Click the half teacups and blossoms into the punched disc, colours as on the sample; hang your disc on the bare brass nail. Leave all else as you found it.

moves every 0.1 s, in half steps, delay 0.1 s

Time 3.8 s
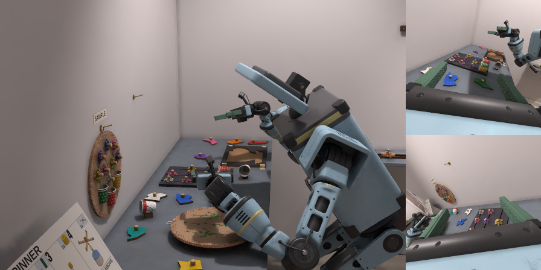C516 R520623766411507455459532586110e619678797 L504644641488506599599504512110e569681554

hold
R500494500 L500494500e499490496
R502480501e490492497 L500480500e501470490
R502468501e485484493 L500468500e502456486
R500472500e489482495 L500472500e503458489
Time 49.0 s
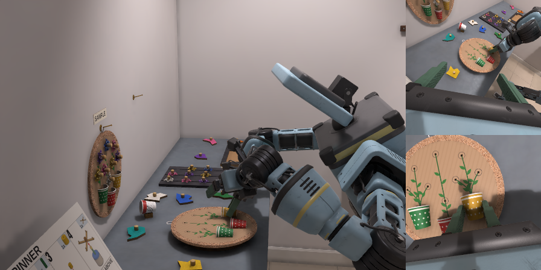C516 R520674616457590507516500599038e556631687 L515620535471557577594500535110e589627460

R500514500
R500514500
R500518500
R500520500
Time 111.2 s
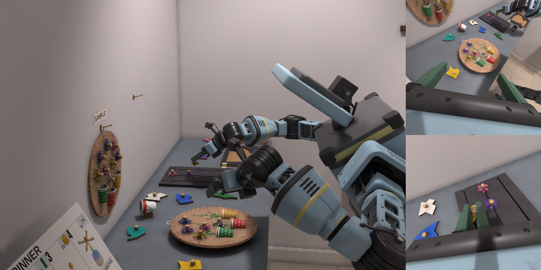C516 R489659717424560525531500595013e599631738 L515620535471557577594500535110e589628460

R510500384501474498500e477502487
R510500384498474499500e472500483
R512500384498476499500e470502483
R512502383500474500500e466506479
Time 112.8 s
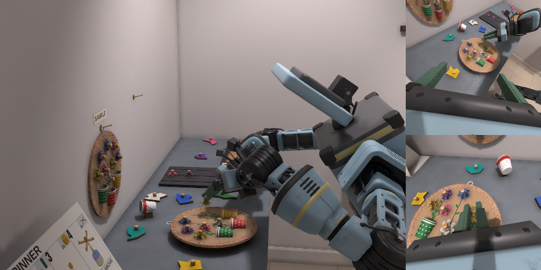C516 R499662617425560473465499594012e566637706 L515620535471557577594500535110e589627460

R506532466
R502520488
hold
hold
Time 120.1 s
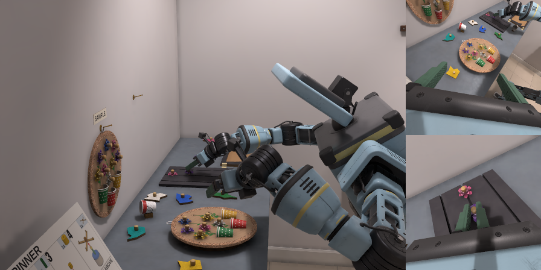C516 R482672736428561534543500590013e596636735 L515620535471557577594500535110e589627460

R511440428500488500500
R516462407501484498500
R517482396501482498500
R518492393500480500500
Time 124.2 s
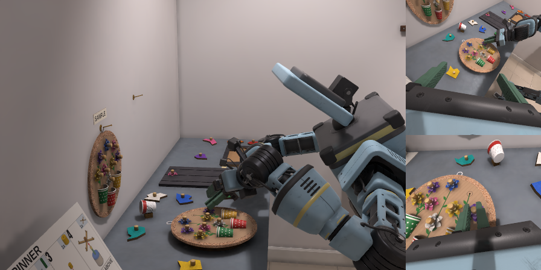C516 R502671625423560479473500596013e569644709 L516620535471557577594500535110e589627460

R500504500499500498510
hold
R500504500501500498500
hold
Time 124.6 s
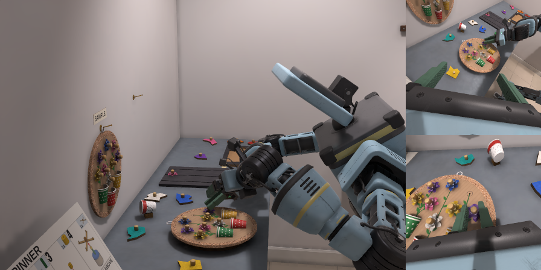C516 R502671625424561478473500596024e569644709 L516620535471557577594500535110e589627460

R500500500
R499486504
R495468511
R487454536500502500500
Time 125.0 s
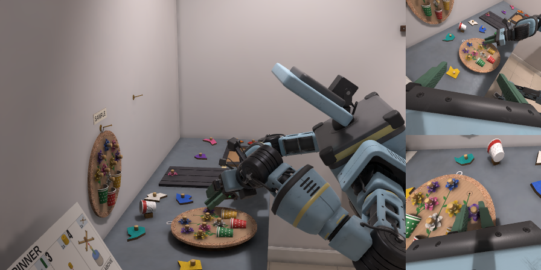C516 R501670625424562479473500596023e569644709 L515620535471557577594500535110e589627460

R479450563500506500500
R470460585500510500500e526466545
R467476595500514500503e530472545
R466490598500516500500
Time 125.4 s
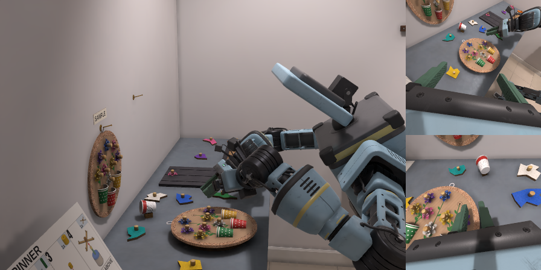C516 R497661637423561482477500597023e573637716 L515620535471557577594500535110e589627460

R466496600500516500500
R465500602502518501500
R465500602499520502500
R467502603499522502500e526492525
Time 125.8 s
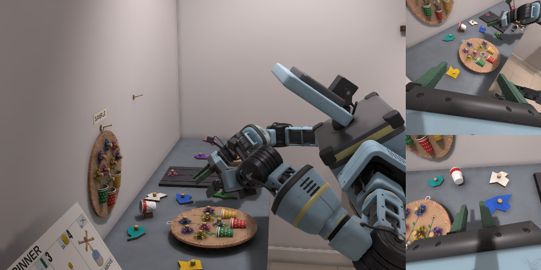C516 R490659659421561492489500599026e580635724 L515620535471557577594500535110e589627460

R468500601500522500500e520490518
R466498600502520501500e518494516
R467502603502522501500e515494513
R468500601499522502500
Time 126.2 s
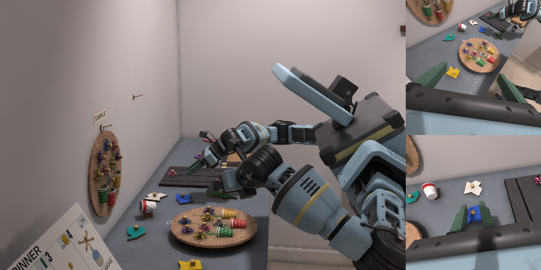C516 R482659682421561504505500600026e585634728 L515620535471557577594500535110e589627460

R468500601499522502500
R468500601502520501500
R467500603502520501500
R468502601499520502500
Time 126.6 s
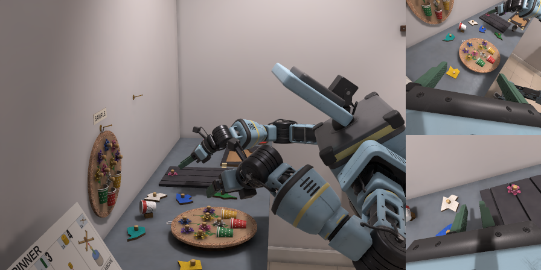C516 R475659704422560517521500598026e586633730 L515620535471557577594500535110e589627460

R468506601499518502500e491492495
R468514599502516501500
R470524593502516501500
R476542574499512502500
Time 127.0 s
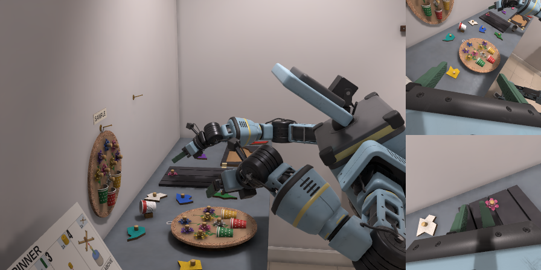C516 R468660727425560528534500594026e584632728 L515620535471557577594500535110e589627460

R481554557499508502500
R489552530
R497540510
R500522500
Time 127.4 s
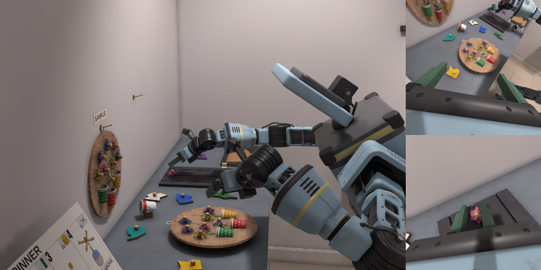C516 R463671739426559532540501591026e581636725 L515620535471557577594500535110e589627460

hold
hold
hold
R500506500500500500494
R499512502
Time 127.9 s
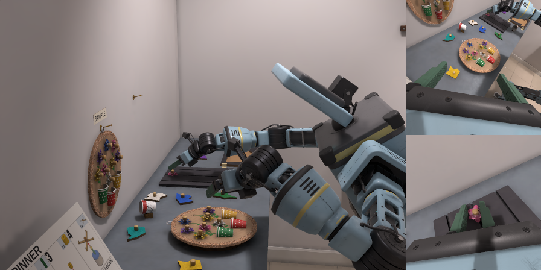C516 R463673739426559532540500591026e581638724 L515620535471557577594500535110e589627460

R499514502
R500512500
R500508500
hold
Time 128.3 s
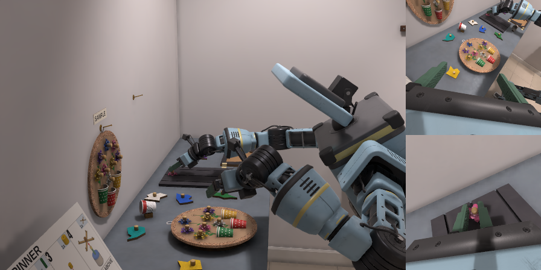C516 R463676739426559532540500591020e581639724 L515620535471557577594500535110e589627460

hold
R500500500501500498492
hold
hold
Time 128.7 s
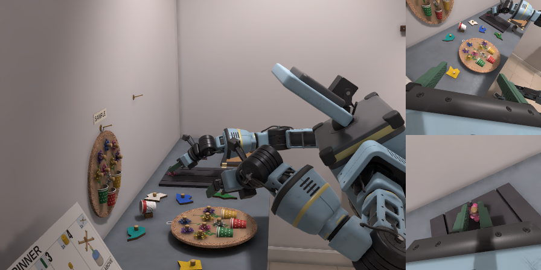C516 R463676740426560532540500591015e580639724 L515620535471557577594500535110e589627460

hold
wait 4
R500482500
R501462496
R504440480499498502500
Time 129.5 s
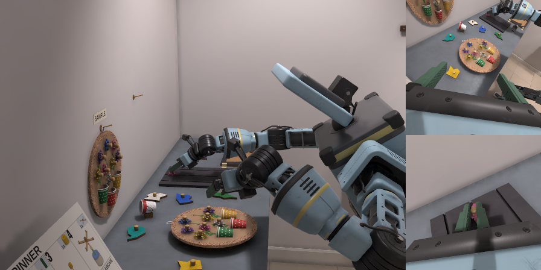C516 R463675739427560532540500591013e580638724 L515620535471557577594500535110e589627460

R508430459500494500500
R514442431500488500500e510472516
R517460409500486500500
R520480398500484500500
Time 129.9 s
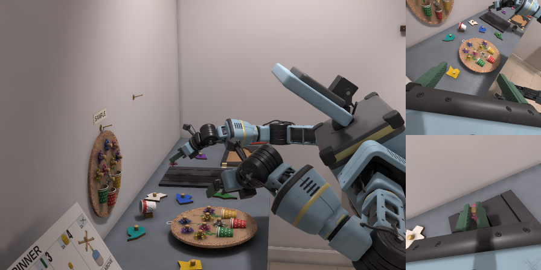C516 R465662731425559529536500593013e582633727 L515620535471557577594500535110e589627460

R519490395500482500500
R521498396500480500500
R522500394500480500500
R522500394500480500500e492500493
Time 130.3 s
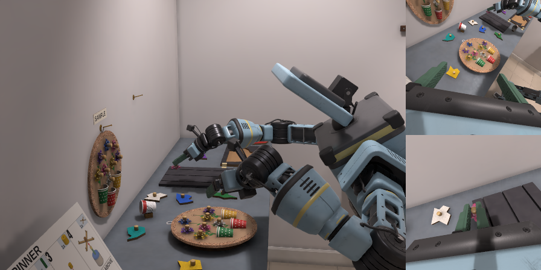C516 R470659708422559519523500597013e583633727 L515620535471557577594500535110e589627460

R520500393500478500500
R520500391501478498500
R522502394499478498500
R522500394498478499500
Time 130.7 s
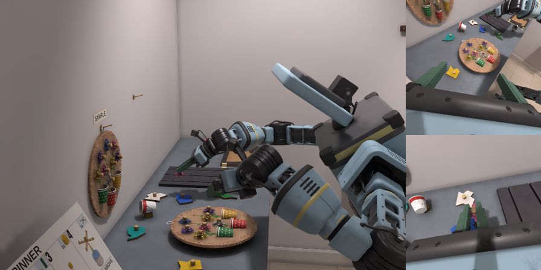C516 R474659684420559507508499600013e581634725 L515620535471557577594500535110e589627460

R522500392500478500500e476502476
R522500394500480500500e476498476
R522500394500480500500e472504469
R523500394500480500500e471504466
